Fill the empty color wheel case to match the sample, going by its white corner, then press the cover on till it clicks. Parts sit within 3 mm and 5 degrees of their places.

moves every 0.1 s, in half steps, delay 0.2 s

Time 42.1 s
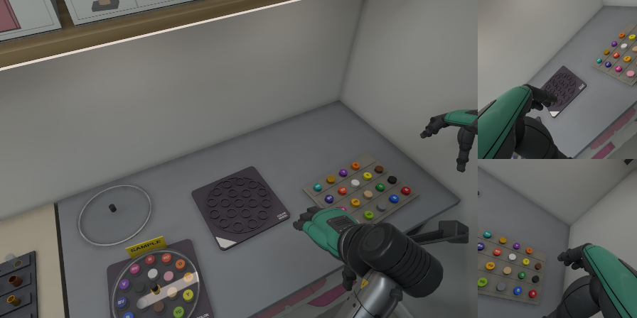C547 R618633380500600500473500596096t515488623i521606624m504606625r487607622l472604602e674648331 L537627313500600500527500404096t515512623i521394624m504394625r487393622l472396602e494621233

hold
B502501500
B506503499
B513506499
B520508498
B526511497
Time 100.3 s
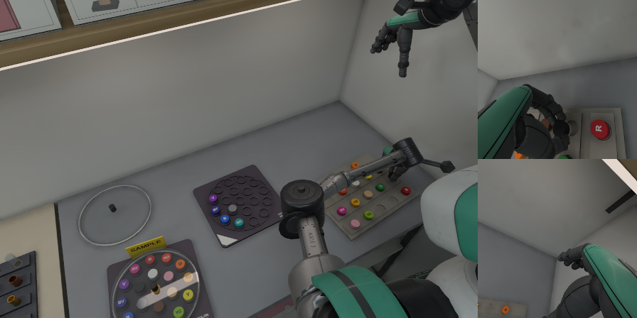C547 R589598424500600500477500597096t515488623i521606624m504606625r487607622l472604602e645612376 L615690408500600500456500410019t515470624i524437625m506436625r490460561l479461555e526643347

L391480487e398492475
L389486488500502500500r500499497l500499498e401496467
L386490486e404496462
L386492486498502500500
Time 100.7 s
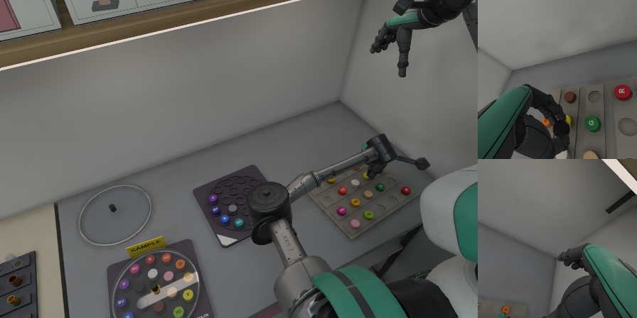C547 R589598424500600500477500597096t515488623i521606624m504606625r487607622l472604602e646612376 L594685406501600501455501411019t515470624i524437625m506436625r490460559l479460553e507641343

L386494486
L387494488498502500500r499499499l500499499
L386496486
L388498486498502502500e429488438
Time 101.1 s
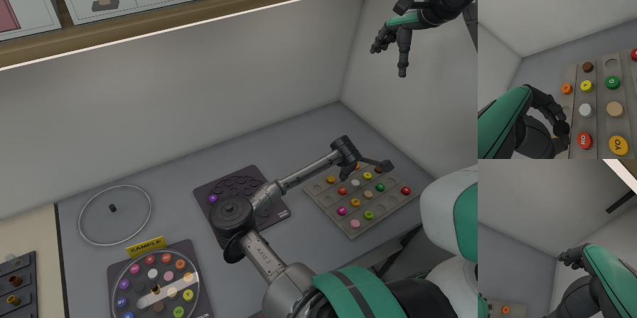C547 R589598424500600500477500597096t515488623i521606624m504606625r487607622l472604602e645613376 L571684403501600500454501411018t515470624i524437625m506436625r490459557l479459552e489641333

L388500486e434484435
L389500488500502500500
L388502486500502500500
L388504486
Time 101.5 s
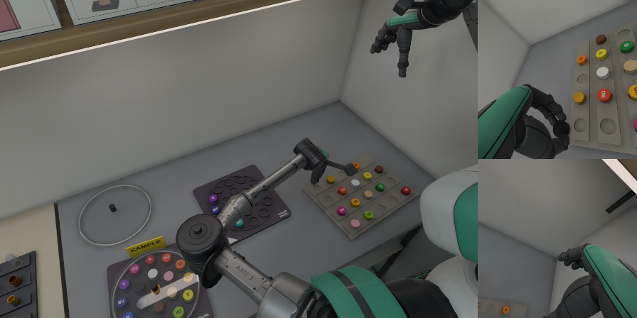C547 R589598424500600500477500597096t515488623i521606624m504606625r487607622l472604602e646612375 L549684401500600500453500412018t515470624i524437625m506436625r490458556l478459551e475639320

L386504486498502500500
L387506488498502500500
L389506488
L388510486e475484444
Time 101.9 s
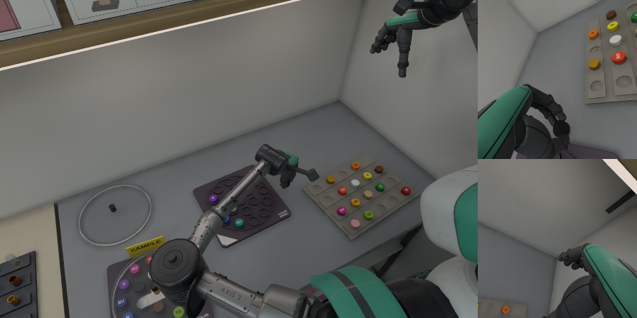C547 R589598424500600500477500597096t515488623i521606624m504606625r487607622l472604602e646612376 L526685398500600500452500412018t515470624i524437625m506436625r490458556l478459551e467637306

L388512486500502500500
L391512487
L401514487
L413514488
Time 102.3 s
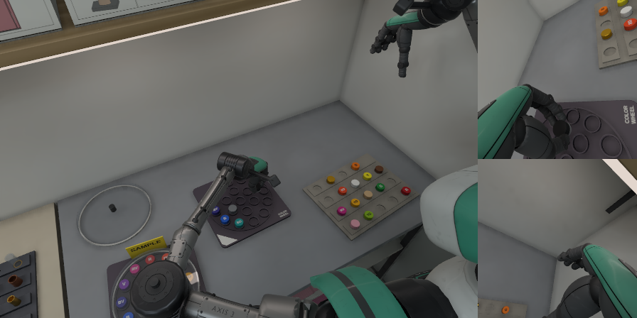C547 R589598424500600500477500597096t515488623i521606624m504606625r487607622l472604602e645613376 L503687396500600500451500413018t515470624i524437625m506436625r490458556l478459551e463635295

L430516491
L445516494498502502500
L462512496
L477508497
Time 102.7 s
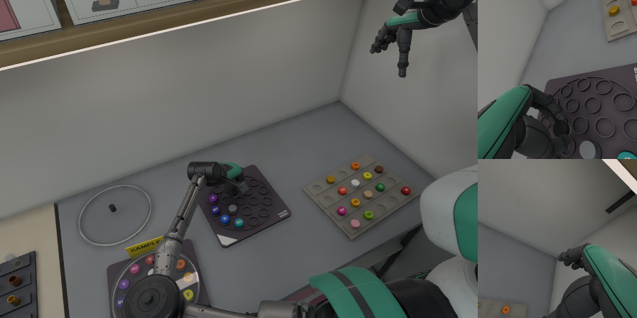C547 R589598424500600500477500597096t515488623i521606624m504606625r487607622l472604602e645612376 L488690394500600500451500413018t515470624i524437625m506436625r490458556l478459551e462635291

L489504498
hold
hold
hold
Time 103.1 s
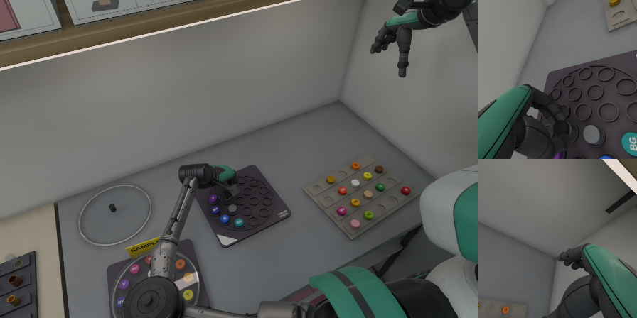C547 R589598424500600500477500597096t515488623i521606624m504606625r487607622l472604602e645612376 L485692394500600500450500413018t515470624i524437625m506436625r490458556l478459551e462635291

hold
hold
L502498500
hold
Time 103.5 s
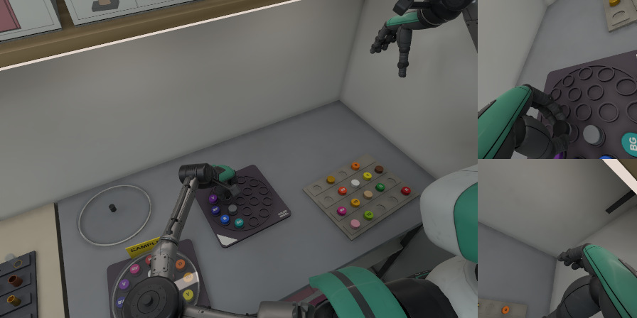C547 R589598424500600500477500597096t515488623i521606624m504606625r487607622l472604602e645612376 L485692394500600500450500413018t515470624i524437625m506436625r490458556l478459551e462635291

hold
hold
L498512502
L498526502
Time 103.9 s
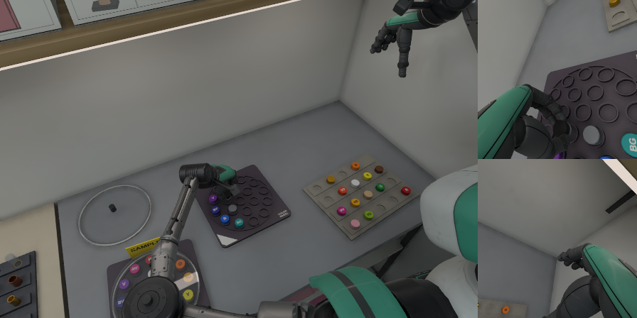C547 R589598424500600500477500597096t515488623i521606624m504606625r487607622l472604602e645612376 L485692394500600500450500413018t515470624i524437625m506436625r490458556l478459551e462635291

L498528502
L500520500
L500512500502500500500
L500510500
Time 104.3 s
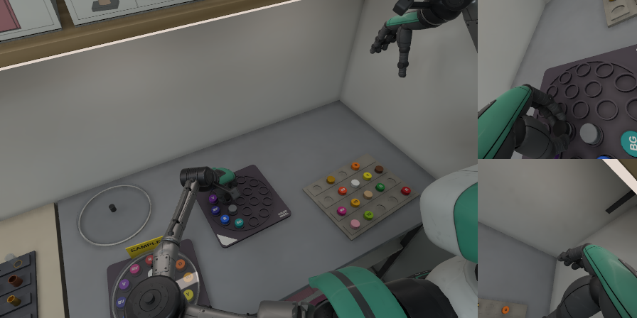C547 R589598424500600500477500597096t515488623i521606624m504606625r487607622l472604602e645612376 L485696394500600500451500413018t515470624i524437625m506436625r490458556l478459551e462637291

L500510500
Lt500488497i499505498m500506498r500499500
Lt500496499i500502499m500502499
Lt500501500i500499500m500499500r500501500
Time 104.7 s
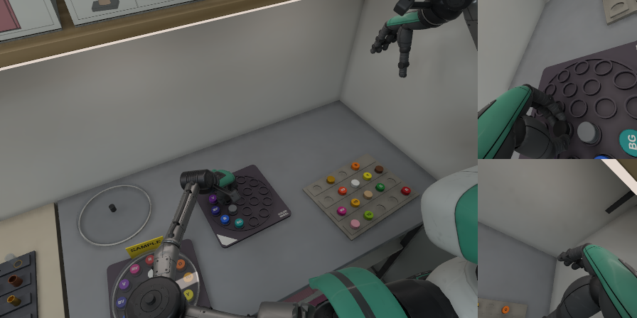C547 R589598423500600500477500597096t515488623i521606624m504606625r487607622l472604602e645612376 L485698394500600501450500413019t515471624i524438625m506437625r490458556l478459551e462637291

Li500498500m500498500r500501500
Lt500501499i500498500m500497500
Lt500502499i500497500m500497500
Lt500504500i500496500m500495501
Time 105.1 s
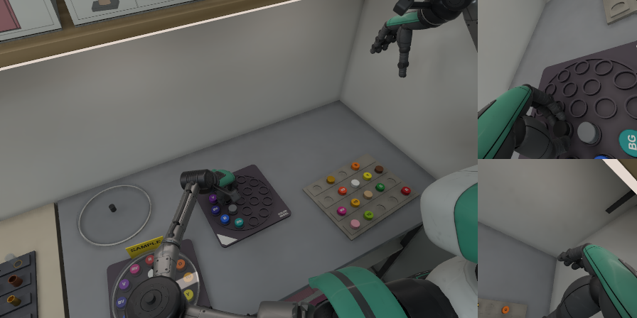C547 R589598424500600500477500597096t515488623i521606624m504606625r487607622l472604602e645612376 L485698394500600501450500413022t515473624i524436625m506436625r490459556l478459551e462637291

Lm500494501
Lt500501500
Lm500495501
Li500499500r500500503l500500502
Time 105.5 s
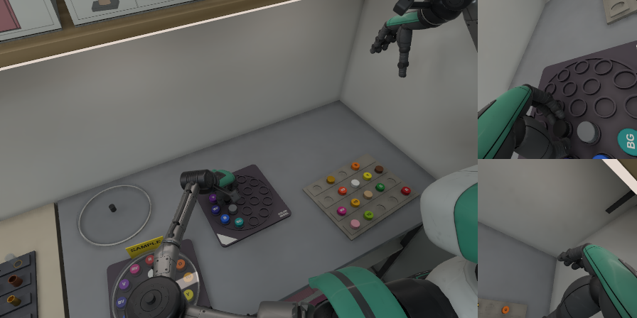C547 R589598424500600500477500597096t515488623i521606624m504606625r487607622l472604602e645612376 L485698394500600500450500413030t515476624i524432625m506431625r490459556l478459551e462637291

Lt500500501m500501500r500501504l500501503
Lt500501501m500501500l500502506
L500494498r500501506
L500490498l500500503
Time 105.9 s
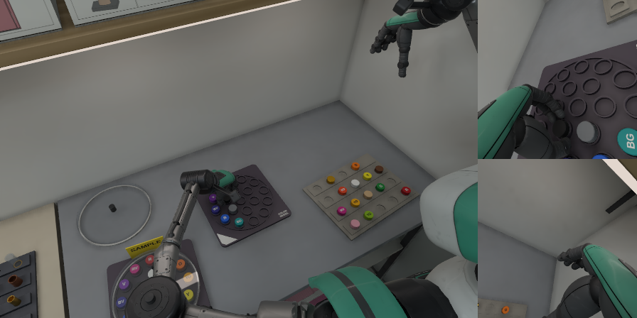C547 R589598424500600500477500597096t515488623i521606624m504606625r487607622l472604602e645612376 L485698394500600500450500413031t515476624i524431625m506430625r490459560l478460554e462637291

L500476500r500500504l501500502
L506462499r500500502l501500502
L528452496
L551452491t500501500i500498500m500499500r500500501e497480497
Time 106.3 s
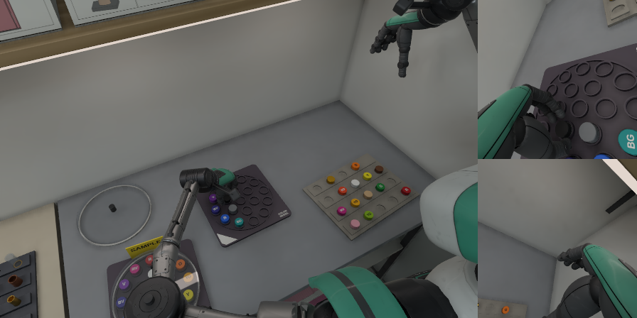C547 R589598424500600500477500597096t515488623i521606624m504606625r487607622l472604602e645612376 L485694394500600500450500413031t515476624i524431625m506430625r490460565l479461558e462636291

L579460487
L597470483
L609482482t500501500
L611488484500502498500
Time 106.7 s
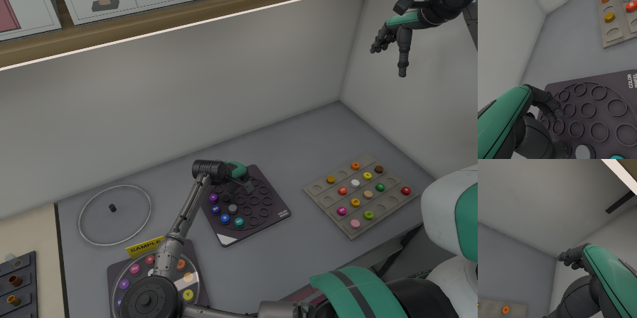C547 R589598424500600500477500597096t515488623i521606624m504606625r487607622l472604602e646612375 L499686391500600500450500413033t515477625i524429625m506429625r490460566l479461559e461634290

L611492484
L613496481
L611498482e511504541
L611502482500502500500e517508549
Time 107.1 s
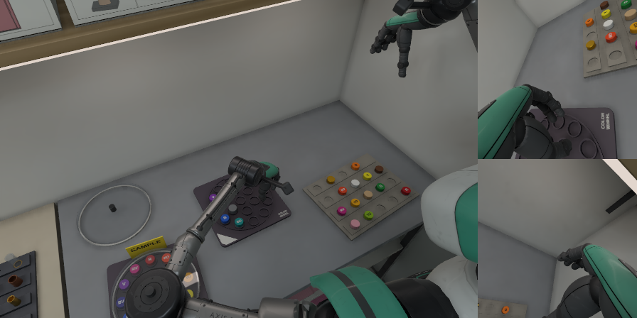C547 R589598424500600500477500597096t515488623i521606624m504606625r487607622l472604602e646612375 L522684388500600500450500414034t515478624i524429625m506429625r490460566l479461559e463635296

L611504482e522514555
L613508481e529522559
L611512482e535522564
L607514483
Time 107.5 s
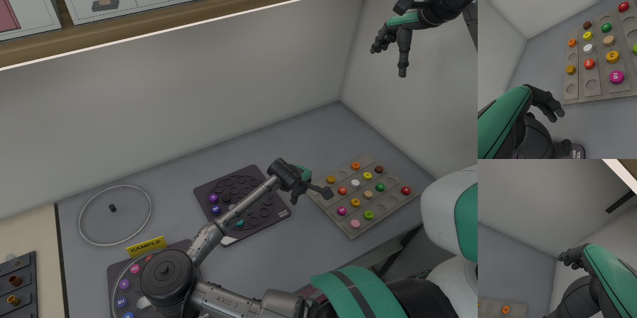C547 R589598424500600500477500597096t515488623i521606624m504606625r487607622l472604602e646612375 L544685384500600500449500414034t515478624i524429625m506429625r490460566l479461559e467638306

L597516485500502500500
L587518485
L569520489
L553520490
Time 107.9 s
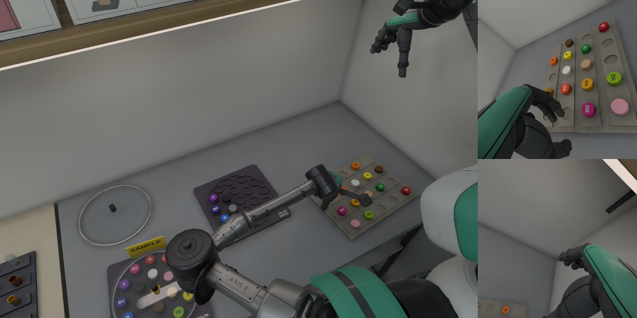C547 R589598424500600500477500597096t515488623i521606624m504606625r487607622l472604602e645612376 L564688381500600500448500414034t515478624i524429625m506429625r490460566l479461559e476643319

L534516495
L521512495
L510506498
hold
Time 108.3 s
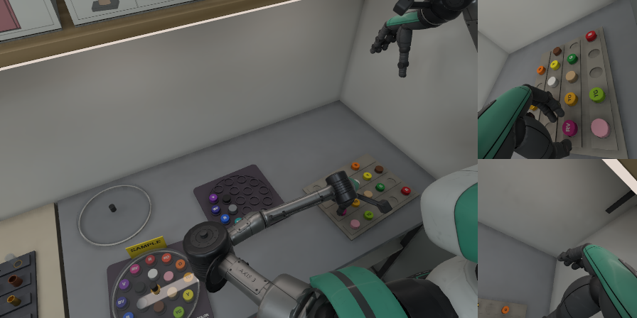C547 R589598424500600500477500597096t515488623i521606624m504606625r487607622l472604602e645612376 L572691379500600500448500414034t515478624i524429625m506429625r490460566l479461559e481646323

hold
L500514502
L500528502
L500530502
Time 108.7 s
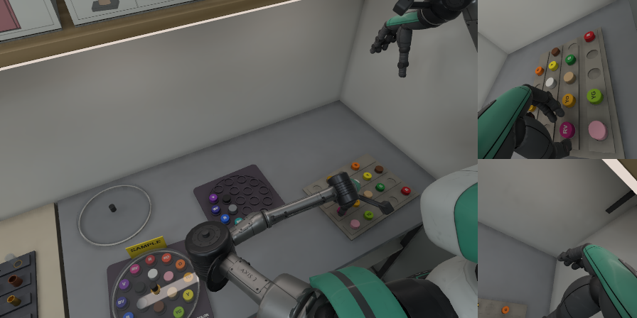C547 R589598424500600500477500597096t515488623i521606624m504606625r487607622l472604602e646612375 L573693379500600500448500414034t515478624i524429625m506429625r490460566l479461559e481647323

L500520500t500497500i500502500m500503500
L500510500t500494500i500507500m500505500
Li500509500m500505500
Lt500495500i500504500m500505500
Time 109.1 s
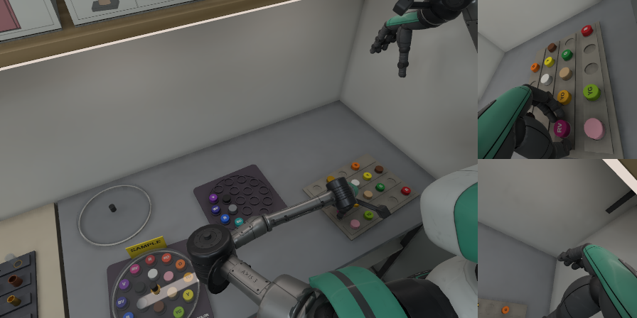C547 R589598424500600500477500597096t515488623i521606624m504606625r487607622l472604602e646612375 L573697379500600500448500415029t515475625i524431625m506431625r490460566l479461559e481649323

L500500500t500495500i499504500m500505500
Lt500497499i499501500m500501499
Lt500492498i499503499m500503498r500500498l500500498
Lt501488496i499505498m500504497r500500497
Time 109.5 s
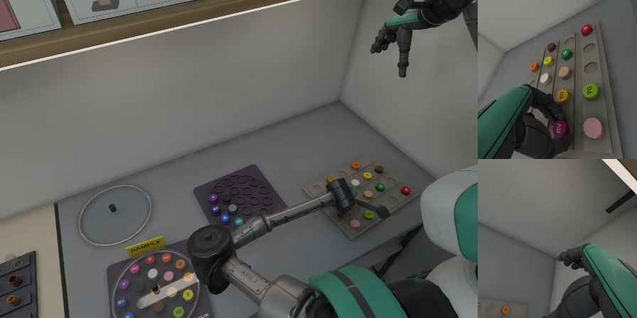C547 R589598424500600500477500597096t515488623i521606624m504606625r487607622l472604602e646612376 L573697380500600500448500414021t515471625i524436626m506435626r490460566l479461559e481649323

L500496500t501489497m500505498l501500497
L500482500t501489497i499506498m500506498r500500497e497486503
L496464501r500500497l501499498
L477454505l500500498
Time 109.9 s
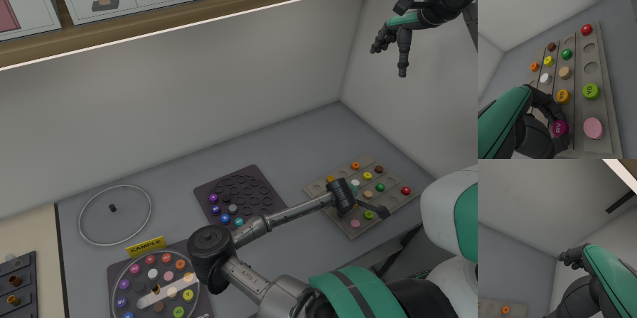C547 R589598424500600500477500597096t515488623i521606624m504606625r487607622l472604602e646612375 L573696379500600500448500414019t515470624i524436625m506435625r490460563l479461556e481648323

L452454513r500500497l500500498
L423460521500502500500
L405470525r500499497l500499498
L395480525
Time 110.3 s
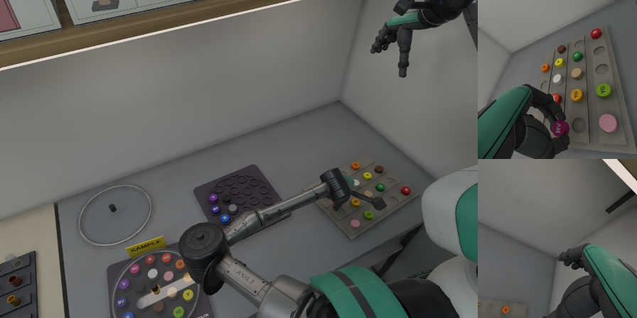C547 R589598424500600500477500597096t515488623i521606624m504606625r487607622l472604602e646612375 L564688382500600500448500415019t515470624i524437625m506435625r490460560l479460554e476643319

L393484526
L393488528500502500500r500499498l500499498e466476448
L393492528e474478455
L393496528e478482458
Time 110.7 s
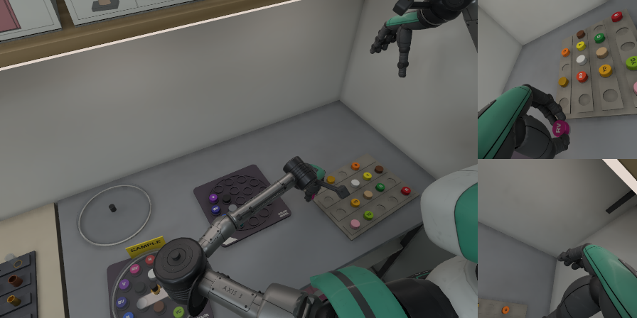C547 R589598424500600500477500597096t515488623i521606624m504606625r487607622l472604602e646612375 L543684387500600500447500415019t515470624i524437625m506435625r490459557l478459552e468638308

L393498528t500487496i499507498m499507498r499498499
L393502526500502500500t501486496
L393504526t501484495i499508498m500508497
L393506528
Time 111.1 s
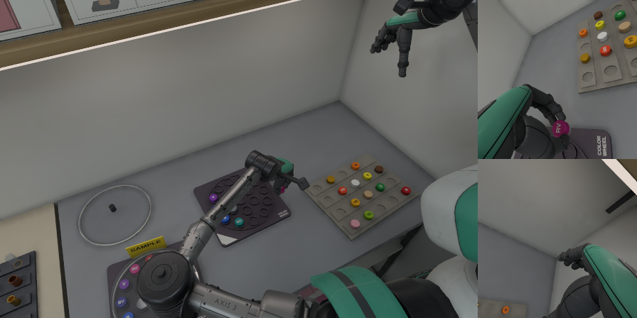C547 R589598424500600500477500597096t515488623i521606624m504606625r487607622l472604602e646612375 L521684393500600500446500416019t515470624i524437625m506436625r490457556l478458551e464635300

L393508528
L395510527500502502500
L399512526
L409516522
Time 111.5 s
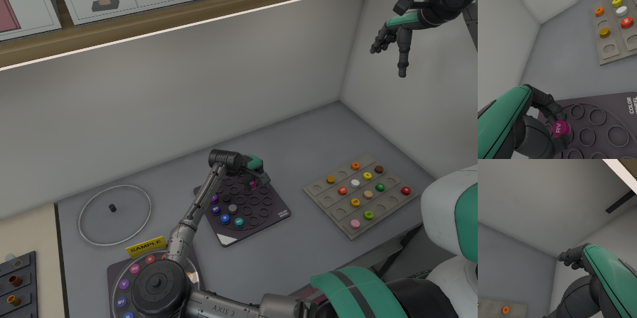C547 R589598424500600500477500597096t515488623i521606624m504606625r487607622l472604602e646612375 L500686399500600500446500416018t515470624i524437625m507436625r490457556l478458551e464636298

L418518520500502500500
L434518517e505502515
L452518513
L467514507
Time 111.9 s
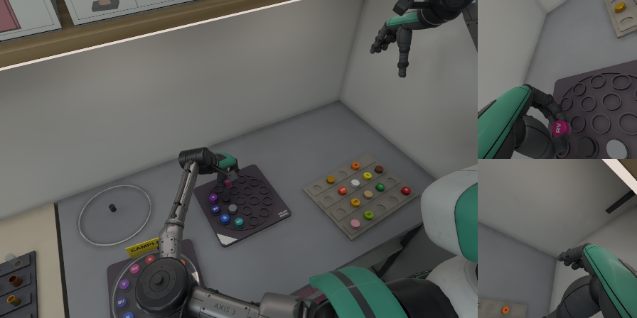C547 R589598424500600500477500597096t515488623i521606624m504606625r487607622l472604602e646612375 L483689404501600500444500417018t515470624i524437625m507436625r490457556l478458551e465637301

L480510504
L490506502
hold
hold
